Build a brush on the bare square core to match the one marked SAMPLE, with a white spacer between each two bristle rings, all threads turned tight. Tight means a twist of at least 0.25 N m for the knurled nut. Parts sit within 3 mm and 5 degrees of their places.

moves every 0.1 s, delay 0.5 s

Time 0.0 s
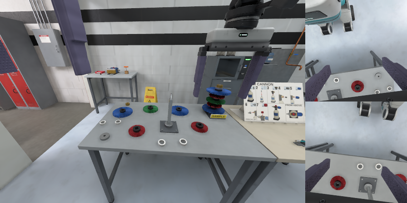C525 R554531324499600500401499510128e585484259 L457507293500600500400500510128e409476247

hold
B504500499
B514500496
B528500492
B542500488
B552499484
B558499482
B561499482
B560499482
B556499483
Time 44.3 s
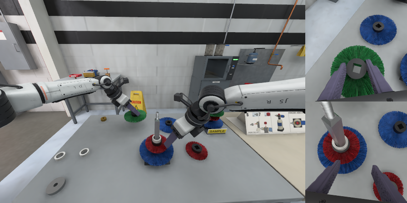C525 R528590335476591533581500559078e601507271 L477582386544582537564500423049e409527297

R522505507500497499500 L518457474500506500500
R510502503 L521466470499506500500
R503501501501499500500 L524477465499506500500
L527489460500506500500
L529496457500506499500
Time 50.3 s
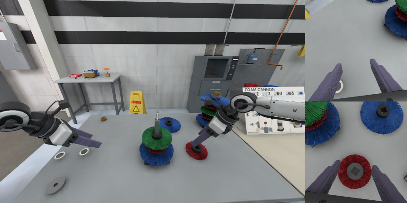C525 R557598344470591528570500572078e618523264 L433592336533582547582500443070e365540245

L458508501500489500500e501511487
L470506500500493500500e501506492
L482504500499496501500e500503495
L493501500500498501500
hold
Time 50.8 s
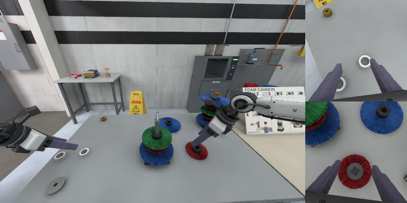C525 R557598344470591528570500572078e618523264 L403597336521582553593499464070e363551230

hold
hold
L500505500
L500511500
L500519501
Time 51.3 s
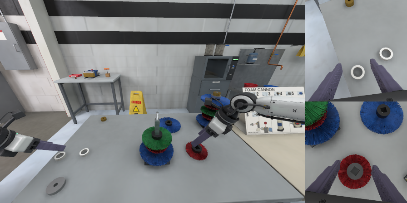C525 R557598344470591528570500572078e618523264 L389600336514582556597500476070e364555226

L500523501
L500523500
L500519500
L500513500
L500507500
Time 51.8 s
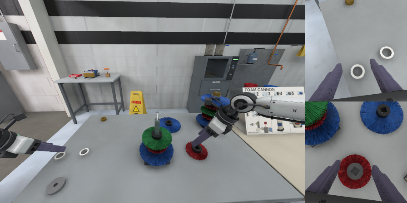C525 R557598344470591528570500572078e618523264 L389603336514582555597500476070e364554226

hold
hold
L500500500
hold
L500500500500500500460
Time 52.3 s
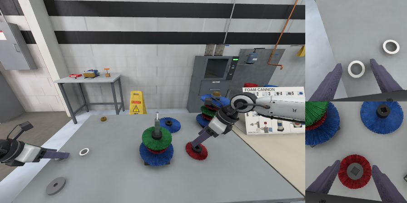C525 R557598344470591528570500572078e618523264 L389613337514582556597500476070e363554226

L500500500500500500460
L500500500500500500460
hold
L500500500500500500460
L500500500500500500460
L500499500
L501494500
L504486500
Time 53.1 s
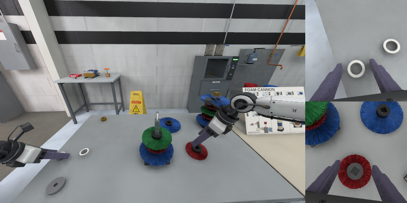C525 R557598344470591528570500572078e618523264 L389614337514582556597500476057e363554226

L513477500
L522470501
L532468502
L540468502
L544467503
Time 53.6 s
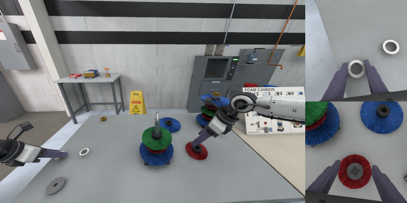C525 R557598344470591528570500572078e618523264 L389612336514582556597500476040e363554226

L545467503
L545468502
L545468502
L544468502
L544468502e512468533
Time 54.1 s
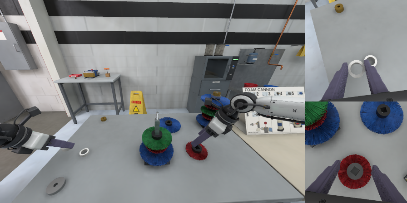C525 R557598344470591528570500572078e618523264 L405596337514582556597500476040e363550231

L544468502
L544467502
L544468502
L544468502
L545468502
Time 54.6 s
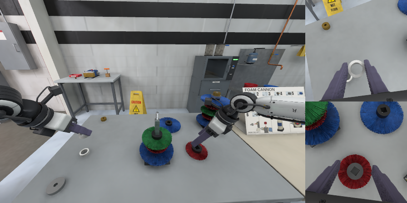C525 R557598344471591528570500572078e618523264 L432576338514582556597500476040e367534252

L545468502e532465523
L546471503e535467521
L546475503e537472520
L549484502e539477520
L552491502e542479519
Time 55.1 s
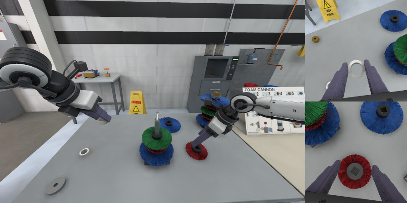C525 R557598344471591528570500572078e618523264 L456559339514582555597500476040e381516268

L554496503e545483518
L553499503e546487517
L548502502e542491514
L541503501
L527504501
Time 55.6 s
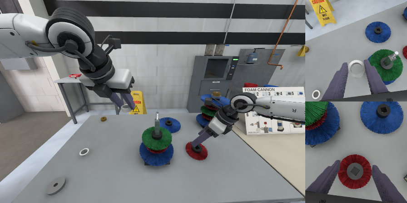C525 R557598344471591528570500572078e618523264 L482548340513582555597500476040e402500280

L514505501
L505503501
hold
hold
hold
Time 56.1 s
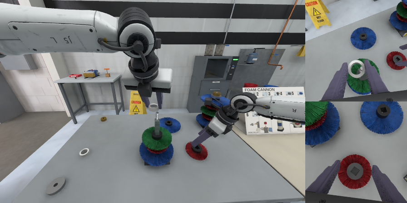C525 R557598344470591528570500572078e618523264 L505548341513582555597500476040e421496286

R500505500 L500503500
R501511500 L500508500
R501519500 L499515500
R501524500 L499521500
R501523500500500499500 L500527500
R501519500 L500532500
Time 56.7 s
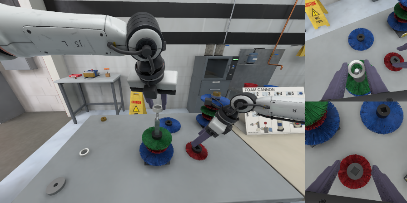C525 R557598344470591528570500572078e618523264 L507549341514582556597500476040e425496287

R500512500 L500538500
R500507500 L500541499e502511508
R500503500 L500537499
L500529499
L500519500
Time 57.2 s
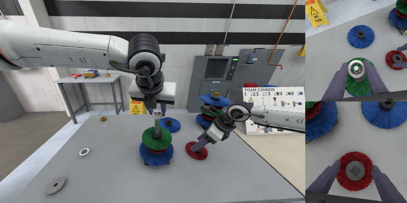C525 R558609344471591528570500572078e618527266 L507560341514582556597500476040e424500290

L500509500
L500503500
L500501500
hold
hold
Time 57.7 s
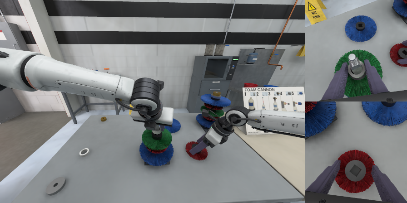C525 R558612344471591528570500572078e618528266 L507578341514582556597500476040e425505293

R500500500500500500460 L500501500500500500530
R500500500500500500460
R500500500500500500460
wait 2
R500500500500500500460
R500500500500500500490
R500500500500500500490
R500496500500500500490 L499498497
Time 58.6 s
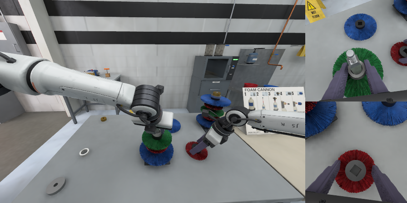C525 R558612344471591528570500572074e618528266 L507580341514582556597500476048e426506294

R499489500 L497496491
R495478500500501500500e498488498 L494493484
R491466500500502500500e495481498 L489490477499501500500
R486457499500503500500 L480490478498502501500
R480452499500504500500 L469493485496502501500
R477450499499504500500 L458497495495503502500e458504484
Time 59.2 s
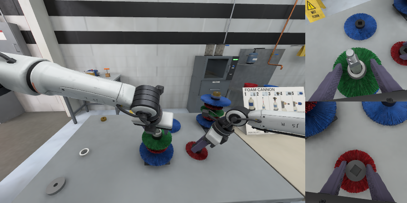C525 R558611344471592528570500572048e618528266 L507580340514582556597500476070e425506294

R476450499499504500500 L451500503494504503500e453508481
R476450499500504500500 L448501506494504503500
R477450499500504500500 L447501507494504503500
R477450499500505500500 L446502507493504503500
R476450499500505500500e477474500 L447505507493504503500
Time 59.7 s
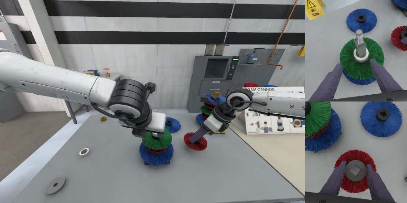C525 R550589344473591530574500568048e613516265 L495575331515584552596500473070e410504287

R474453499500504500500 L449511507494504503500
R472458498500504500500 L451517507494504503500
R466468498500505500500 L452522507494503503500e481517483
R458480497501505500500 L453525506494504503500
R454491497501504500500 L453526506494504503500
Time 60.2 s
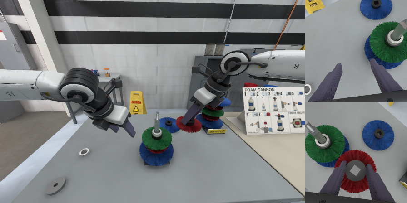C525 R538562343475592531579500561048e603502266 L467576334515590541594501465070e386514275

R456499497501503500500 L453527506494504503500
R466504498500502500500 L454526506494504503500
R480505499500502501500 L456525506495504503500
R491504499 L464521505496503502500
R497502500 L475514503497502502500
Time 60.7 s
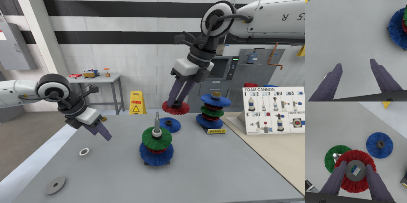C525 R519545342478592534584500554048e585493269 L440587338513595529591501458070e376525267

L485508502
hold
hold
L500499500500500500500
hold
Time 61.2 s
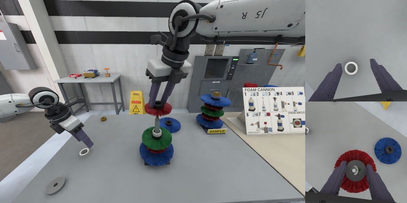C525 R506546341479592534586500551048e578492271 L418600341511598519587499451070e373532263

hold
R500503499e499497498 L500505500
R500507499 L500511500
R499513499 L500519499
R500519499 L500524498e501501502
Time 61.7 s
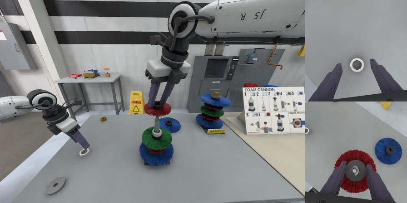C525 R506546341479592534586500551048e578493271 L415601341510598518587500451070e372532263

R500525499 L500524499e501501502
R500528499 L500519500
R500532500 L500513499
R501536500 L500507500
R501534500 L500503500
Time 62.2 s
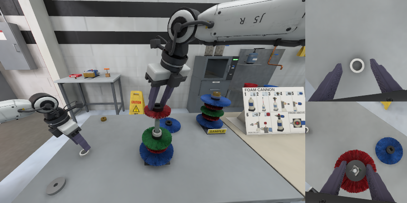C525 R505549341479592534586500551048e578492271 L415606341510598518587500451070e372533264

R500527500
R500517500
R500509500
hold
hold
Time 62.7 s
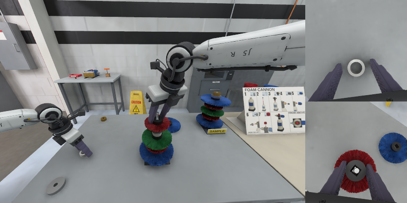C525 R506566341479592534586500551048e580497274 L415615341510598518587500451070e373534264

hold
R500502500500500500530 L500500500500500500460
L500500500500500500460
L500500500500500500460
L500500500500500500460
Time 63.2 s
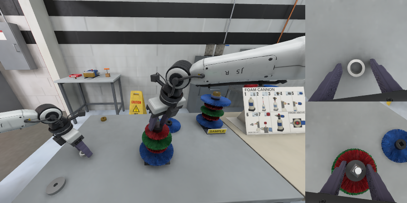C525 R506574341479591535586500551048e581499276 L415615341510598518587500451070e373534264

L500500500500500500460
hold
R501496499 L501496501
R502490497 L502490500
R503482496 L507480500
R504475497 L515471500
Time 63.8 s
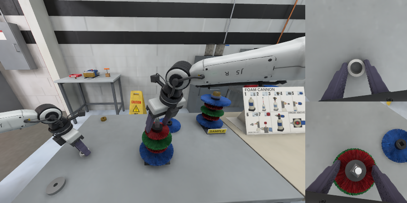C525 R506575341479591535586500551078e581499276 L415615341510598518587500451041e372534264

R502477505501499501500 L525465500
R498488519503497502500e497502503 L534463500
R494502533504496503500 L539463500
R491512544505496504500 L540462500
R490517550505496504500 L541462500e521475518
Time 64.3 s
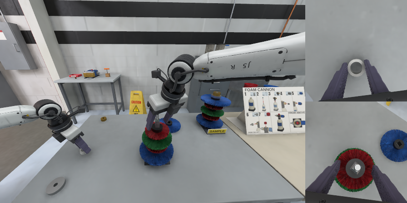C525 R507567340479591535586500551078e582497274 L419607341511598518587500451041e373532265

R490518552506495504500 L541462500
R495519549506495505500 L540462501
R504521545507495505500 L540462501
R515524540507495505500 L541462500
R525526534507496505500 L541462500500500500500
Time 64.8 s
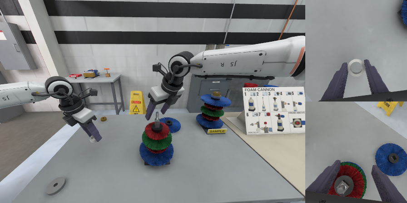C525 R504568355472588539583501556078e580502278 L437588341510598518587500451041e379524271

R533527530506496504500 L541463500
R536527529506495504500 L541463500e536476509
R535527528506495505500 L542466500
R533525526506496505500 L544472500
R528521522505497503500 L548482500
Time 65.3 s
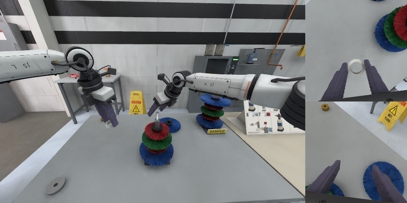C525 R507579379462581544577502564078e576520288 L459568341510598518587500451041e393511280

R520516515504498502500 L551491501
R511509509 L550498500
R505503504501500500500 L546502500
L535504500
R499500500500500500500 L521505501
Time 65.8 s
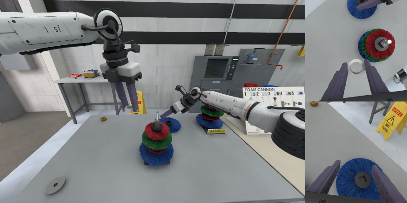C525 R526593394451573548571501570078e582539290 L482550340510598518587500451041e413500286

L510504501
hold
hold
R500500500
hold
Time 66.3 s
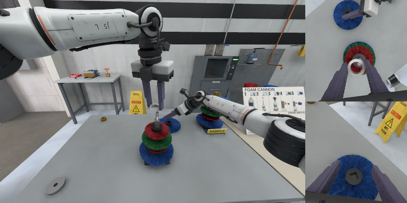C525 R530597397450571550570500571078e581544291 L506550340509598518587500451041e435498290

R500503500 L500501500
R500507500 L499504499
R500514500 L499509499
R501522500 L499514499e497501501
R501525500 L500518499
R500522500 L500521499
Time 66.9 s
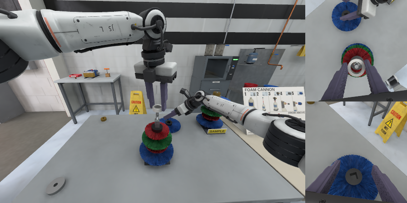C525 R530597397450571550570500571078e581544291 L507550341510598518587500451041e437498291

R500516500 L499524500
R500510500 L500526500
R501505500 L500524500
R500502500 L500521500
L500515500
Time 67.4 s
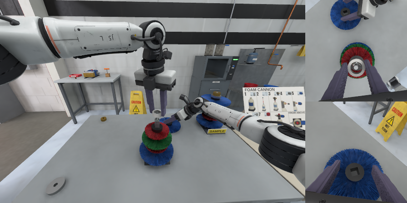C525 R530607397450571550570500571078e580549291 L507557340510598518587500451041e435499291

L500509500
L500504500
hold
hold
R500500500500499500460 L500501500500500500540
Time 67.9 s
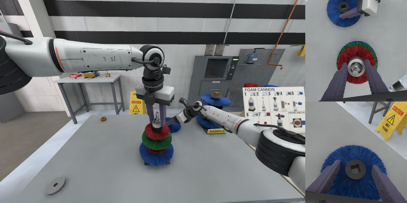C525 R530611397450571550570500571078e579552291 L507570340510598518587500451041e433504294

R500500500500500500460 L500501500500500500540
R500500500500500501460 L500501500500500500540
L500501500500500500540
R501501500500500500460 L500501500500500500533
R500500500500500500460
R500500500500500500490
